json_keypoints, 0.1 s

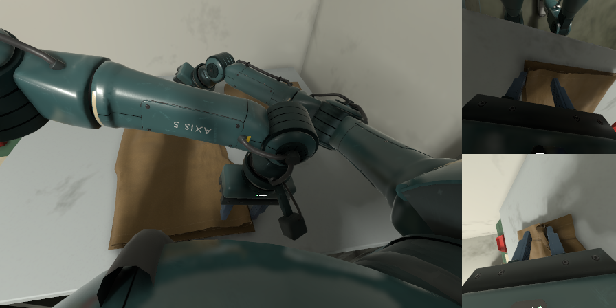R 705 -65 860, 60 52 -60, -15 -67 -73, 32. L 260 -103 854, 6 23 -97, 22 94 24, 50. Base. Head -20 49. Camera 103 -27 1224, 62 -23 -75, -34 -94 0
{"right": {"points": [633.3, -128.3, 932.8, 709.3, -48.2, 879.2, 701.4, -82.7, 841.4]}, "left": {"points": [252.8, -130.9, 970.9, 268.0, -69.7, 862.9, 252.2, -136.2, 846.0]}, "base": [0.0, 0.0, 0.000], "head": [-0.352, 0.849]}

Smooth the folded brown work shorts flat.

{"right": {"points": [630.6, -135.7, 937.7, 706.4, -56.0, 883.1, 698.3, -90.8, 845.7]}, "left": {"points": [253.6, -131.6, 977.2, 268.3, -71.8, 868.3, 252.4, -138.5, 852.3]}, "base": [0.0, 0.0, -0.001], "head": [-0.352, 0.847]}
